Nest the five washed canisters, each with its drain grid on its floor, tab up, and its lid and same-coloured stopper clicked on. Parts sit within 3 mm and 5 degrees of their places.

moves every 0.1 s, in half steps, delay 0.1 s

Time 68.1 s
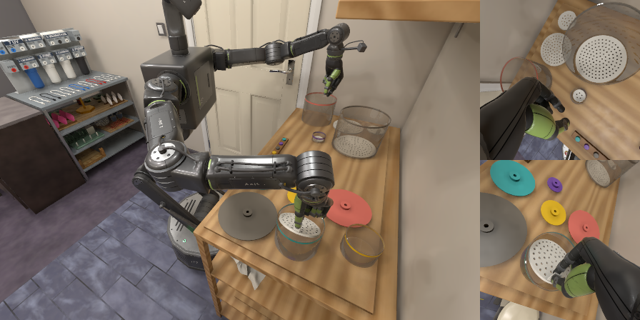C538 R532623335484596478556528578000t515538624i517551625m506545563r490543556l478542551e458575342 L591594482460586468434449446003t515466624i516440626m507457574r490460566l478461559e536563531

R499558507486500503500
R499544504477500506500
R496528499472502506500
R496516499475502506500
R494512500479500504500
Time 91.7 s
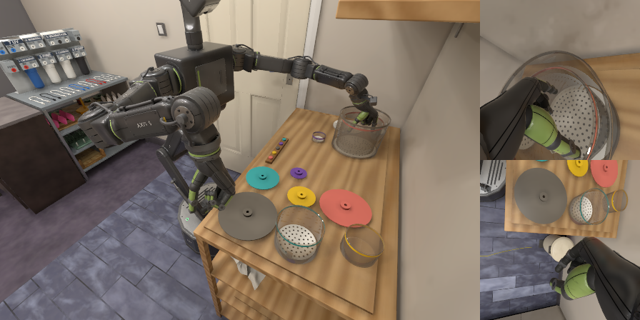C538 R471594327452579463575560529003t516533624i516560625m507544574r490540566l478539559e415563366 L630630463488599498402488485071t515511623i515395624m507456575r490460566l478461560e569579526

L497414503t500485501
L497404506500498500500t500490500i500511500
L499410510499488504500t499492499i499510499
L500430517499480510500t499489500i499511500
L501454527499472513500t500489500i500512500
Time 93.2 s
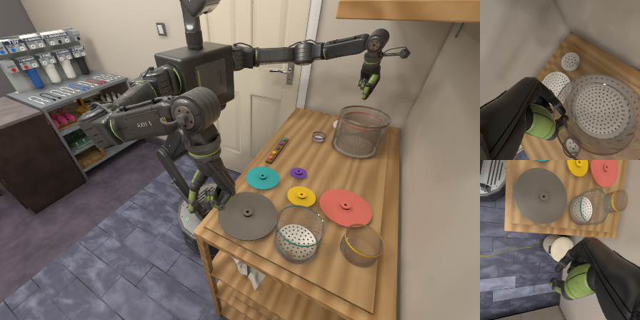C538 R471594327452579463575560529003t516533624i516560625m507544574r490540566l478539559e415563366 L631598480473592472436461433000t516464623i516442624m506456574r490460566l479461559e570563524

L500486545490468507500
L500500559491476506500
L501518569496484504500
L503552559497492503500
L501582541
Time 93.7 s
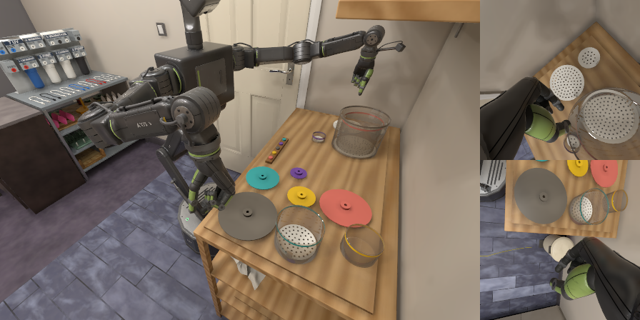C538 R471594327452579463575560529003t516533624i516560625m507544574r490540566l478539559e415562366 L632599493476588460455453424010t515471624i515436626m506456575r490460566l479461559e570564533

L498598524500500500500
L500600514
L499602510e494540514
L499600507e493538507
L499586504e496530499
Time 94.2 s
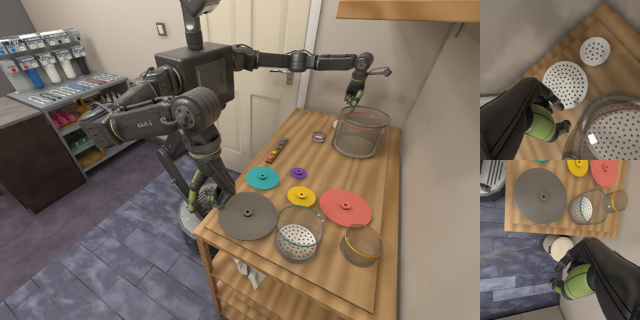C538 R471594327451579463575560529003t516533624i516560625m507544574r490540566l478539559e415563366 L632626498475588460455453424010t515471624i515436626m506456575r490460566l479461559e569576541

L499566501e496528493
L497536500e497516494
hold
hold
hold
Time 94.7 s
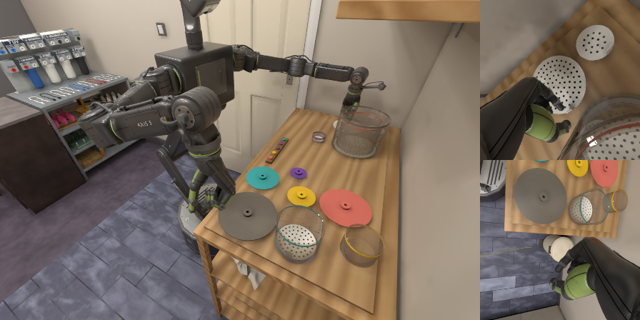C538 R471594327452579463575560529003t516533624i516560625m507544574r490540566l478539559e415562366 L632639499475588460455453424010t515471624i515436626m506456575r490460566l479461559e568582541

hold
hold
L499514501
L500530500
L499538499500498500500
L499534499
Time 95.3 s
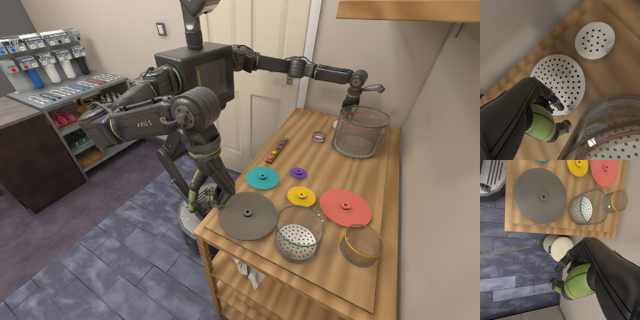C538 R471594327452579463575560529003t516533624i516560625m507544574r490540566l478539559e415563366 L633643499475588460455453424010t515471624i515436626m506456575r490460566l479461559e567583541

L499526501
L499516501
L499506501
hold
hold
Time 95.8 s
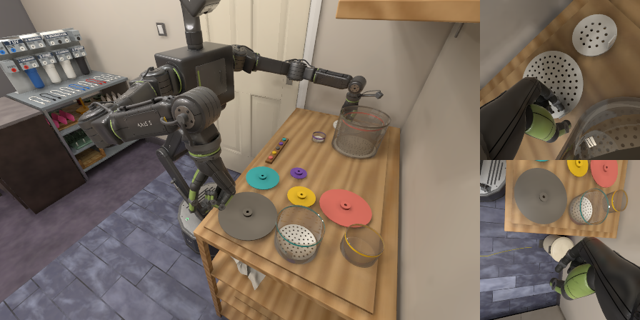C538 R471594327452579463575560529003t516533624i516560625m507544574r490540566l478539559e415563366 L633648498476588460456453424010t515471624i515436626m506456575r490460566l479461559e567586539

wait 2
L497502500
L497506500
L499506501
L499506501
L497508500
L497496500
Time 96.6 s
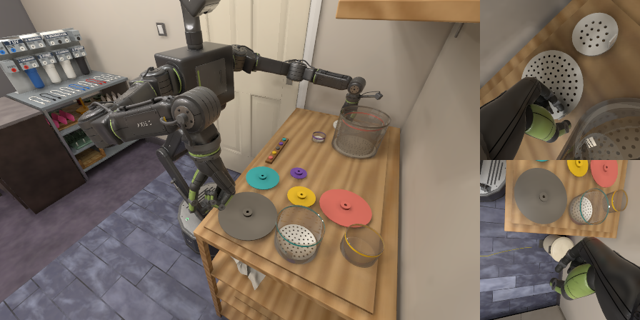C538 R471594327452579463575560529003t516533624i516560625m507544574r490540566l478539559e415563366 L633650498476588460456453424009t515471624i515438625m506456575r490460566l479461559e567587539

hold
Li499497500
Li500499500
hold
Li500499500
Lt500495500i500504500
hold
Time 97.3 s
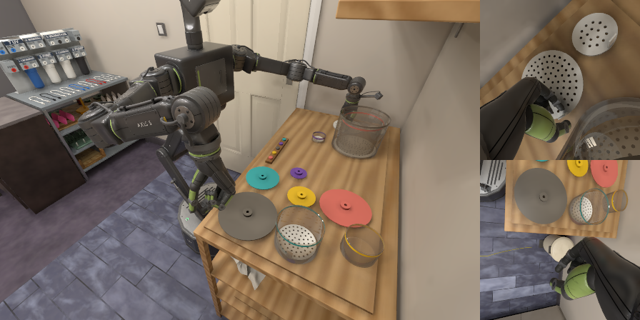C538 R471594327452579463575560529003t516533624i516560625m507544574r490540566l478539559e415563366 L633649498476588460456453424010t515471624i515436625m506456575r490460566l479461559e567586539

L496496501i500505500
Lt500496500i501505500
Lt500496500i501505500
Lt500496500i501505500
Lt499496500i500505500
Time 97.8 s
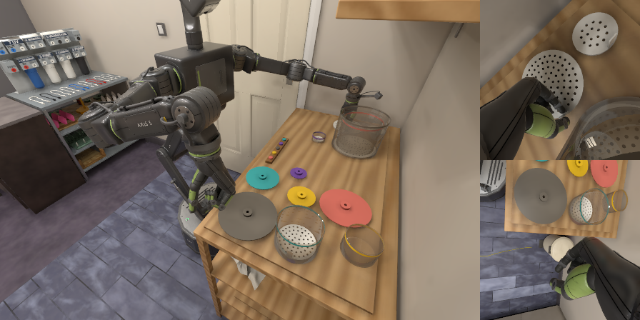C538 R471594327452579463575560529003t516533624i516560625m507544574r490540566l478539559e415563366 L632649498476588460456453424000t515464624i516443626m506456575r490460566l479461559e567586539

Lt500499499i500502499
Lt500494498i501506498m500500499r500500499
L499492501t501488496i502510496m500500497r500500497l500500498
L499474501t501486495i502512495l501500497
L499450501i502512495m500500497r500500497
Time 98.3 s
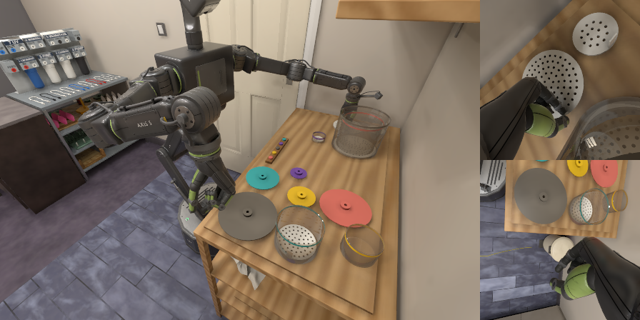C538 R471594327452579463575560529003t516533624i516560625m507544574r490540566l478539559e415563366 L632649498476588460456453424000t515462624i516446625m506456573r490460565l479461559e567586539

L497426500499500499500i502513495m500500497r500500497l501499497
L497412500m500500497r500500497
L497406500m500500497r500500497l500500498
L497404500500500500500m500500497r500500497l500500498
L499404501504500499500
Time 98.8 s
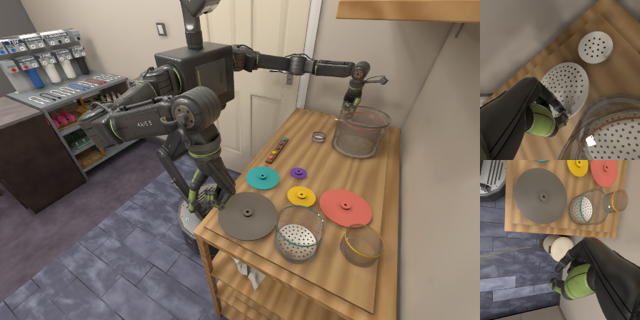C538 R471594327452579463575560529003t516533624i516560625m507544574r490540566l478539559e415563366 L633630498477588459455453424000t515459623i516446625m506456569r490460561l479460555e568580542

L499404504511500494500t502492497m500500497r500499497l500499498
L501408507520500489500e506456483
L504410513527500485500t502492498i502514494m500500497e507452479
L507414516531500483500m500499498r499499499l500499499e502454476
L507416513533500482500
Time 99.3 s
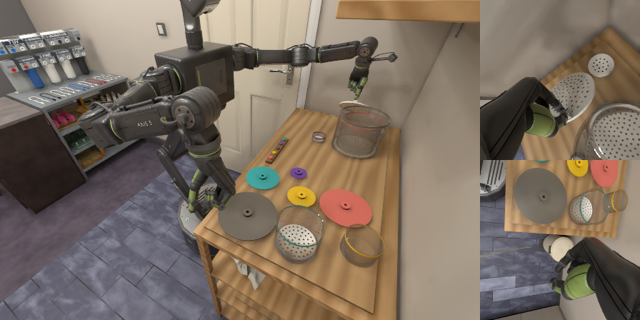C538 R471594327452579463575560529003t516533624i516560625m507544574r490540566l478539559e415562366 L634606500484594472452467418000t515458623i516446625m507456565r490459557l479460552e569568539

L500416506531500480500
L490414493526502483500i502513495m500500499r500498499e499458476
L475426474517514489500e497452489
L463444460509526494500e496456501
L461466457503532500500i503514494e496474507
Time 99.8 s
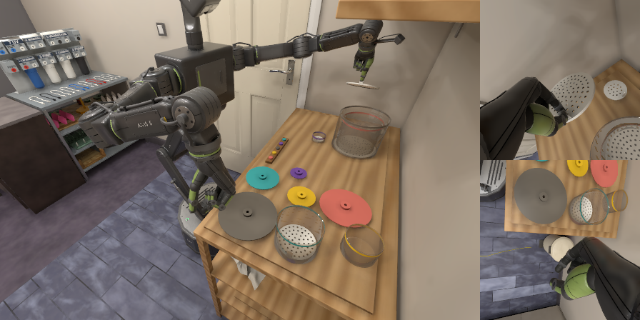C538 R471594327451579463575560529003t516533624i516560625m507544574r490540566l478539559e415563366 L633584500498600496446495416000t515458623i516446625m507455563r490457556l478459551e569557535

L462482459500536500500e499484510
L466490460500538500500e497490514
L468492462500538500500e496490516
L469494463499538501500
L468494465499536501500
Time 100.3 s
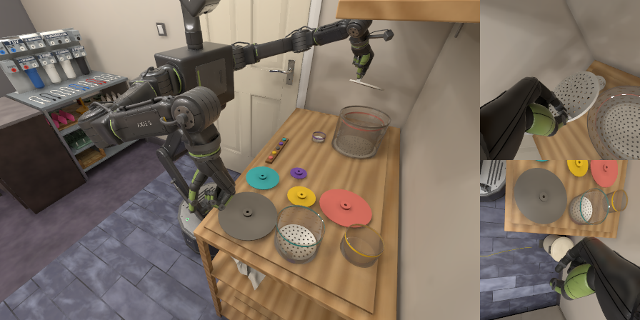C538 R471594327452579463575560529003t516533624i516560625m507544574r490540566l478539559e415562366 L624579489498600498422497438000t515458623i518446625m507455563r490457556l478459551e568552539

L468498462500536500500
L468500462500538500500
L465506459500538500500t503492497i501514494
L466514460499536499500
L475528472499528499500
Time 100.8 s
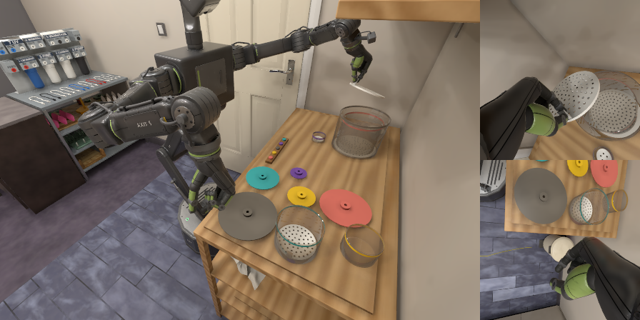C538 R471594327452579463575560529003t516533624i516560625m507544574r490540566l478539559e415563366 L615580478497600499405497468000t515458623i518446625m507455563r490457556l478459551e568553541

L485532484499520501500
L493520496499512501500
L497506500
hold
hold
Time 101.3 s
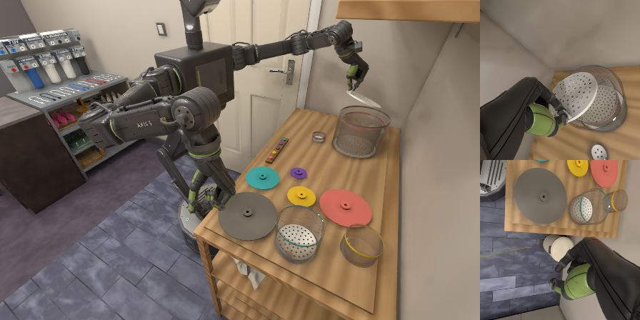C538 R471594327452579463575560529003t516533624i516560625m507544574r490540566l478539559e415563366 L612586474497600499401496485000t515458623i517446625m507455563r490457556l478459551e568556543

L501502490
L503508477
L504514473500500503500
L506518475500500508500
L511526483499500516500
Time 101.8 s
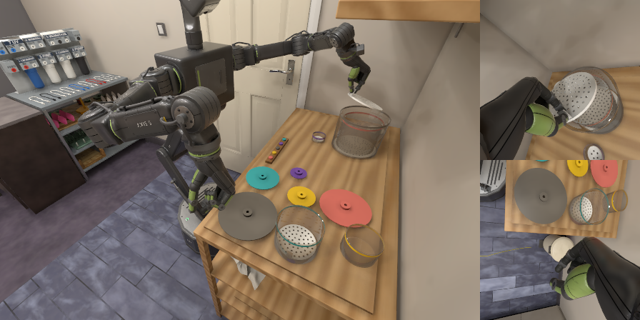C538 R471594327452579463575560529003t516533624i516560625m507544574r490540566l478539559e415563366 L612588470496600499401495485000t516458623i517446625m507455562r490457556l478459551e569557539

L517534489499500521500t504493498
L524546499498500527500e504506467
L528558503498500530500
L525566503500500523500
L517574503500500511500
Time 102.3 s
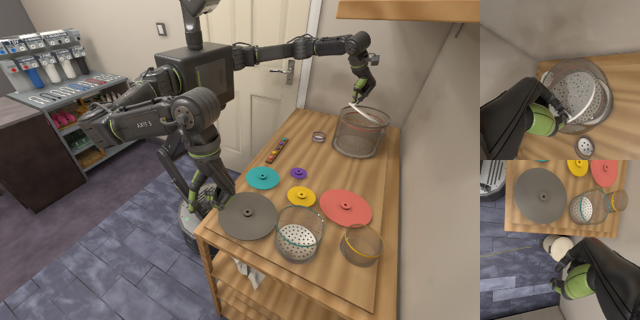C538 R471594327452579463575560529003t516533624i516560625m507544574r490540566l478539559e415563366 L617599467474597499405474485000t516459623i517446625m507455562r490457556l478459551e570559531

L511576503
L507574504500498500500
L504570504500498503500
L503564503500500506500
L496546501499500510500
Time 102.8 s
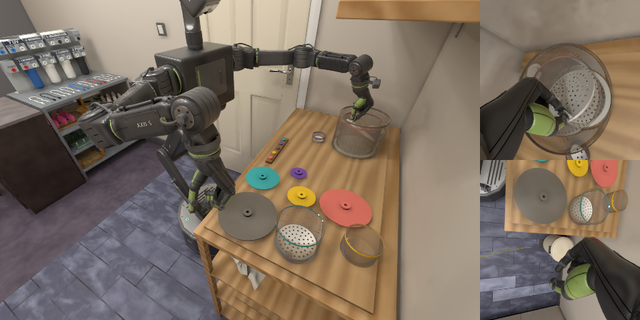C538 R471594327452579463575560529003t516533624i516560625m507544574r490540566l478539559e415563366 L620619467468595499407468484000t517459623i517446625m507455562r490457556l478459551e570568529

L489528500499500513500
L487516501499500513500
L490514501500498514500
L490514501500498514500t502491497
L490516501499500513500
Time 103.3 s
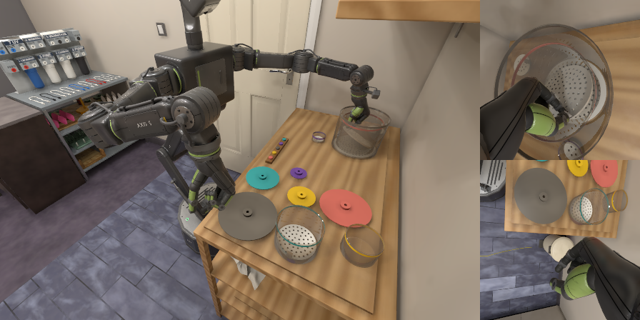C538 R471594327452579463575560529003t516533624i516560625m507544574r490540566l478539559e415563366 L618628467457590498411457484000t517460624i517447625m507455562r490457556l478459551e570572526

L492518503499500513500
L493520501500500514500
L493522501500498511500
L493520501500498508500
L494512503500500506500
